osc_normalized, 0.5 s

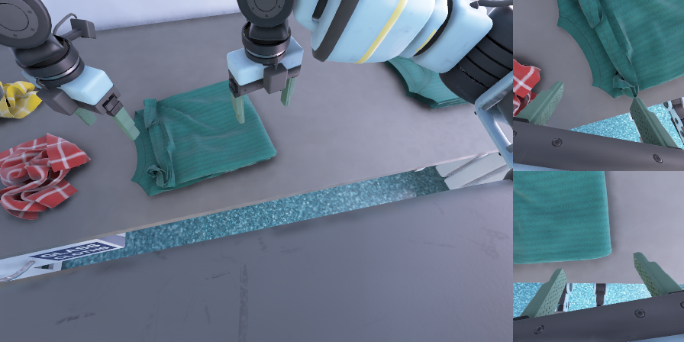R 498 -90 907, 0 0 -100, 26 -97 0, 90. L 514 206 905, -1 0 -100, -53 -85 0, 90. Base. Head -12 63. Camera 189 -13 1252, 44 -9 -89, -20 -98 0

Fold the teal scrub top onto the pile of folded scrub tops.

[0.058, 0.123, -0.048, -0.006, -0.009, 0.232, -0.64, 0.269, -0.207, -0.048, -0.001, -0.014, -0.510, -0.64, 0.000, 0.000, 0.000, 0.000, 0.000]
